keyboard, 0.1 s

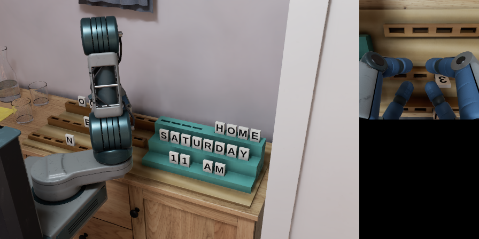R -248 760 1294, 3 100 2, -36 -1 93, 34, tips 0 -26 157, 26 0 157, 0 26 157, -26 0 157. Base. Camera 917, -1 51 86, 100 1 0

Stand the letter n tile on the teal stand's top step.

> a23 f4 w4
